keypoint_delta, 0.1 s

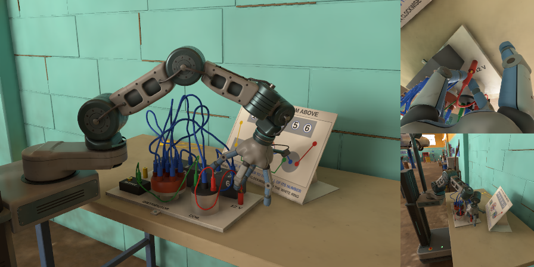R 109 463 1090, -37 91 20, -48 0 -88, 7, tips 0 -13 157, 97 0 156, 0 13 157, -97 0 156. Base. Camera 529, -1 27 96, 100 2 0

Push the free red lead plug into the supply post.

R502502499497500494504500506t500510495m500484491r500500500 B500500500
